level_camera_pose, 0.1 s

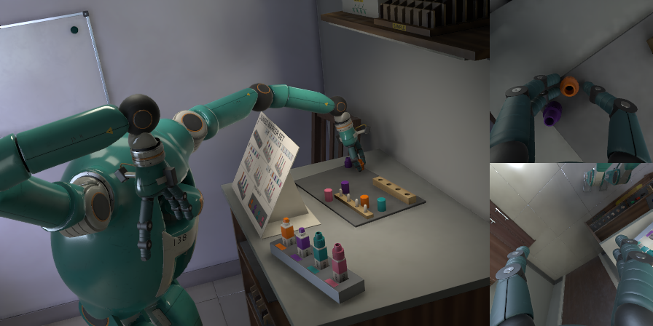R -223 486 920, 0 100 0, 38 0 93, 126, tips 0 -75 146, 12 74 147, -12 74 147. L 305 804 1845, 27 96 -7, -26 0 -96, 33, tips 0 26 146, 12 -25 147, -12 -24 146. Base. Camera 832, -5 37 93, 99 14 0
R444622480500600500538500593126t500500500i500500500m500500500 L576701711527596493474500404033t500500500i500500500m500500500 B500500500

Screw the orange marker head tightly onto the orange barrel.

L576701711526596493473500404027t500495500i500505500m500504500
